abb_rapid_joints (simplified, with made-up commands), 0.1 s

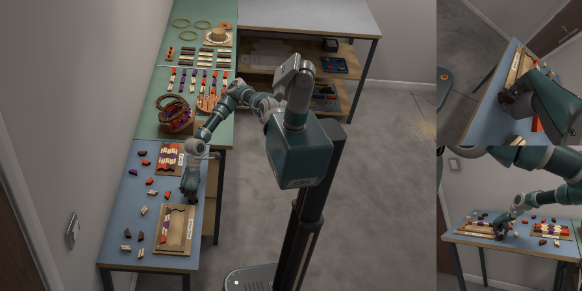R joints 15 70 -52 115 84 -37 -48, 353 -182 24, 2 3 -100, 31 95 4, 6, tips 15 33 125, 15 63 125, 7 44 74, -10 40 66, -21 39 59. Torso joints 826. Base. Camera 570 1023 1433, -18 -72 -67, -98 20 5
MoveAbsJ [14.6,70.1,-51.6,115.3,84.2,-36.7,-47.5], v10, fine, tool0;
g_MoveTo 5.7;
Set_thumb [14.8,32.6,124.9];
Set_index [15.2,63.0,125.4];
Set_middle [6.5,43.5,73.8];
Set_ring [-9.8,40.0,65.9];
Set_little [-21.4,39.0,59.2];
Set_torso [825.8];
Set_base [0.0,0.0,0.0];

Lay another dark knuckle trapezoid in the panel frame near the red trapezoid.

MoveAbsJ [15.2,71.8,-50.6,118.7,81.8,-36.9,-41.3], v150, fine, tool0;
g_MoveTo 0.0;
Set_thumb [15.8,44.5,121.2];
Set_index [17.0,52.3,121.9];
Set_middle [6.5,43.4,71.0];
Set_ring [-9.8,40.0,63.2];
Set_little [-20.4,39.0,56.2];
Set_base [-0.1,0.1,0.0];
